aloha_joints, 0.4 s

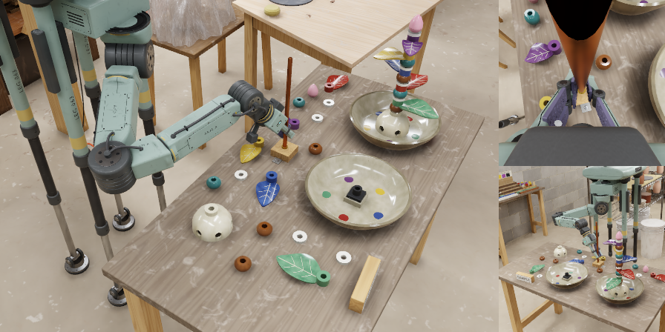R joints 61 77 -89 134 84 -60 -3, 607 191 82, 16 62 -77, 97 -26 0, 15. Torso joints 596. Base. Camera 1155 -851 998, -40 63 -67, 84 55 0
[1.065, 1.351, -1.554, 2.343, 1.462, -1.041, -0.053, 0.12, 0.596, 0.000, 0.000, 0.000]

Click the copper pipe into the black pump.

[1.065, 1.351, -1.554, 2.343, 1.461, -1.041, -0.053, 0.00, 0.596, 0.000, 0.000, 0.000]
